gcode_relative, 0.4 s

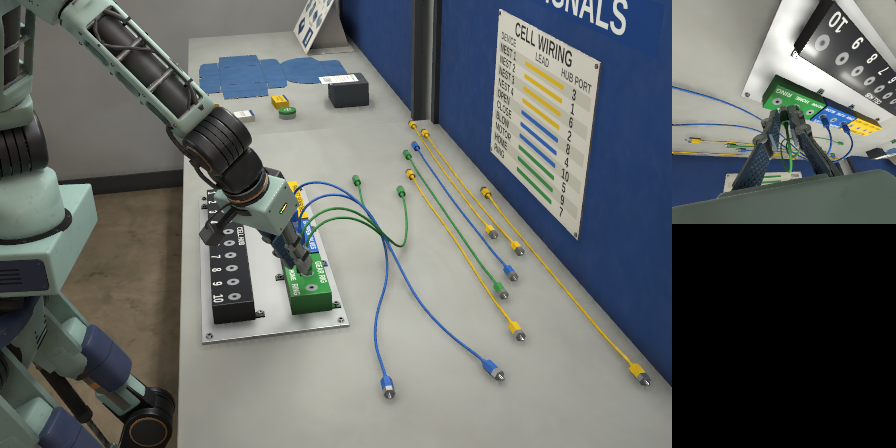R 484 -125 105, 30 41 -86, -80 61 1, 15. Base. Camera 525 -1164 687, 2 89 -45, 100 -4 -3

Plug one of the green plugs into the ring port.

G91 G1 X3.2 Y0.5 Z-3.3 A0.0 B0.0 C0.0 S0.4
